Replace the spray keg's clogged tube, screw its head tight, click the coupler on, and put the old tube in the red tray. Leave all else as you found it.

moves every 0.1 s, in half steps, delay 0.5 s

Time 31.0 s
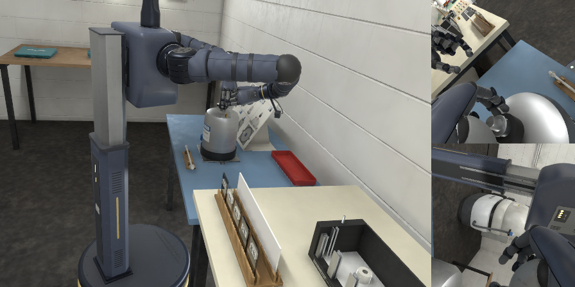C525 R532614606454550573415500447015t515525624i516568625m506543575r490540566l479539559e562553517 L523627644500600500492500600049t515486625i524421625m506421625r490460566l478461560e454568701

L502500502504604500500
L502500502504604498500e541470453
L500500502504604498500e533452459
L498500502504584500500
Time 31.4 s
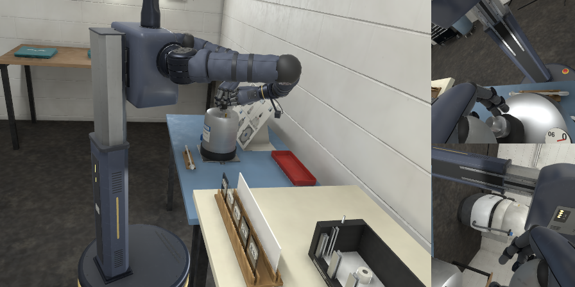C525 R532614606454550573415500447015t515525624i516568625m506543575r490540566l479539559e562553517 L523627644500600498573501569049t515486625i524421625m506421625r490460566l478461560e471568689

L500500502504542500500
hold
L500500502500502500500
L500500500500500500500
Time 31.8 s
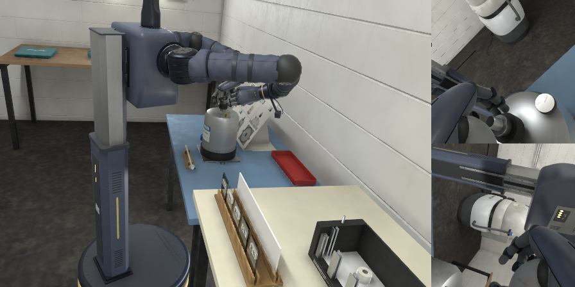C525 R532614606454550573416500447015t515525624i516568625m506543575r490540566l479539559e562553517 L524627643500600498600500497049t515486625i524421625m506421625r490460566l478461560e482564678

Lt500495500i500505500m500505500
L498500498500496500500
L498500500500494500500t500495500i500505500m500505500
L500500502500490500500t500495500i500505500m500505500
